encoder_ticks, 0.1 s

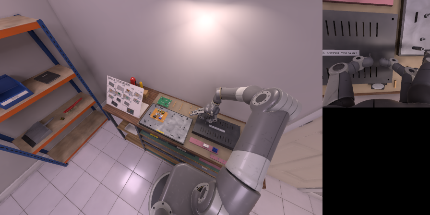R joints 10 57 25 83 -37 69 -90, 620 87 935, -25 6 -97, 2 100 6, 13, tips 0 -20 158, 30 125 157, 0 17 160, -30 119 162. Torso joints 879. Base. Head 28 52. Camera 7 192 1741, 54 29 -79, 47 -88 0
2162,2694,2331,2993,1626,2835,1024,13,0,-20,158,30,125,157,0,17,160,-30,119,162,879,0,0,2048,2366,2639

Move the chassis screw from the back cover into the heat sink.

2164,2709,2325,2973,1598,2855,962,14,0,-20,157,30,125,157,0,17,160,-30,124,157,879,0,0,2048,2364,2639
